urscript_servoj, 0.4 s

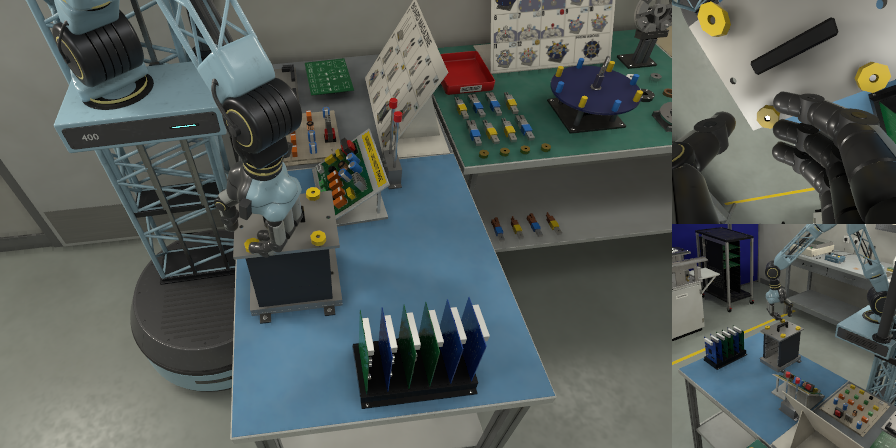R joints -36 25 0 114 -5 49 -20, 511 305 257, -9 -14 -99, 50 85 -16, 41, tips 0 -65 176, 30 -2 168, 0 -1 169, -30 -2 169. Torso joints 629. Base. Camera 1102 378 928, -66 7 -75, 14 99 -4
servoj([-0.6298, 0.4416, -0.0050, 1.9914, -0.0786, 0.8619, -0.3522])
rq_move(187)
set_thumb([0.000, -0.065, 0.176])
set_index([0.030, -0.002, 0.168])
set_middle([0.000, -0.001, 0.169])
set_ring([-0.030, -0.002, 0.169])
set_torso([0.629])
set_base([0.000, 0.000, 0.0000])

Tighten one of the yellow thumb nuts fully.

servoj([-0.6261, 0.4889, -0.0218, 1.9984, -0.0660, 0.8027, -0.2948])
rq_move(188)
set_middle([0.000, -0.002, 0.168])
set_base([0.000, 0.000, -0.0003])
